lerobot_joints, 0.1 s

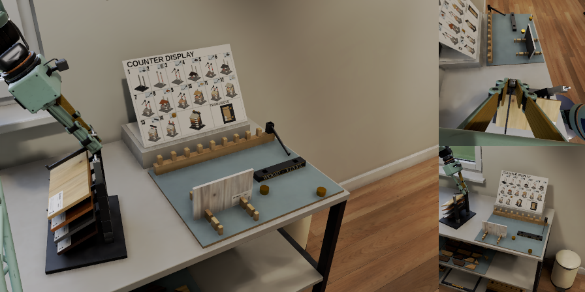R joints 10 23 113 -39 53 120, 642 -274 252, -11 -49 -87, -97 22 -1, 22. Torso joints 43. Base. Camera -311 -94 809, 73 -44 -53, -50 -86 2
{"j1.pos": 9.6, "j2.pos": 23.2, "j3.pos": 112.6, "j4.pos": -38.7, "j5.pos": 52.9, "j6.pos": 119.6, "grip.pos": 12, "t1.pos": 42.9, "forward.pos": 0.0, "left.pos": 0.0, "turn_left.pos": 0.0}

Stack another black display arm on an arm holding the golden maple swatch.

{"j1.pos": 9.6, "j2.pos": 23.2, "j3.pos": 112.6, "j4.pos": -38.8, "j5.pos": 52.8, "j6.pos": 119.7, "grip.pos": 21, "t1.pos": 42.8, "forward.pos": 0.0, "left.pos": 0.1, "turn_left.pos": 0.0}
